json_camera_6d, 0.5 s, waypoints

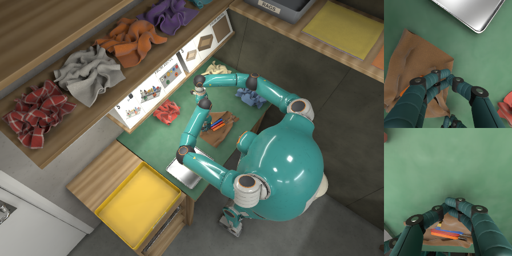R 68 -108 1674, 11 65 75, 62 -64 46, 0, tips 0 -4 143, 12 3 144, -12 8 146. L 63 1 1589, -1 51 86, -99 -15 8, 0, tips 0 5 145, 12 -4 146, -12 -4 146. Base. Camera 1422, 1 -51 -86
{"right": {"position": [0.068, -0.108, 1.674], "rotation": [-0.775, -0.417, 0.475, 0.622, -0.635, 0.458], "gripper": 0.000, "thumb": [0.000, -0.004, 0.143], "index": [0.012, 0.003, 0.144], "middle": [-0.012, 0.008, 0.146]}, "left": {"position": [0.063, 0.001, 1.589], "rotation": [-0.171, 0.848, -0.501, -0.985, -0.154, 0.076], "gripper": 0.000, "thumb": [0.000, 0.005, 0.145], "index": [0.012, -0.004, 0.146], "middle": [-0.012, -0.004, 0.146]}, "base": [0.000, 0.000, 0.000]}

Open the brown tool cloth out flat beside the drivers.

{"right": {"position": [0.067, -0.108, 1.674], "rotation": [-0.775, -0.417, 0.475, 0.622, -0.635, 0.458], "gripper": 0.000, "thumb": [0.000, 0.006, 0.138], "index": [0.012, -0.003, 0.142], "middle": [-0.012, -0.003, 0.141]}, "left": {"position": [0.072, 0.003, 1.590], "rotation": [-0.107, 0.857, -0.504, -0.994, -0.099, 0.043], "gripper": 0.004, "thumb": [0.000, 0.010, 0.145], "index": [0.012, -0.009, 0.146], "middle": [-0.012, -0.009, 0.146]}, "base": [0.000, 0.000, 0.000]}
